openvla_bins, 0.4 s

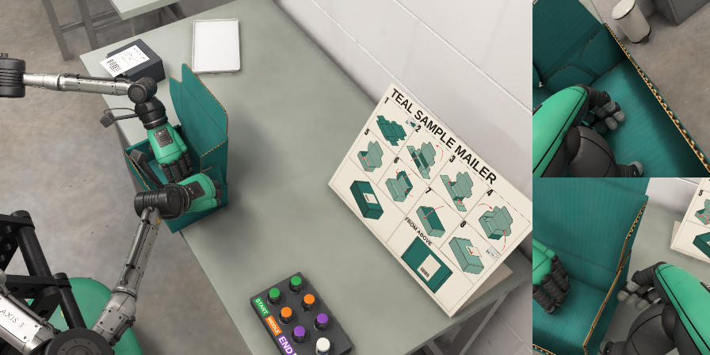R -166 42 1244, -24 29 93, 81 -46 35, 52, tips 16 13 124, 18 80 126, 4 81 125, -12 81 121, -27 83 109. L -243 -6 1409, 1 61 79, -51 -68 53, 52, tips 16 -13 124, 20 -82 125, 4 -78 124, -12 -81 122, -27 -83 109. Base. Camera 1947, -1 -61 -79

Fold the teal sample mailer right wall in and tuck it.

118 112 132 119 119 102 138 128 128 128 129 128 128 128 128 128 128 128 128 128 128 128 128 128 128 128 128 128 138 128 128 128 128 128 128 128 128 128 128 128 128 128 128 128 128 128 128
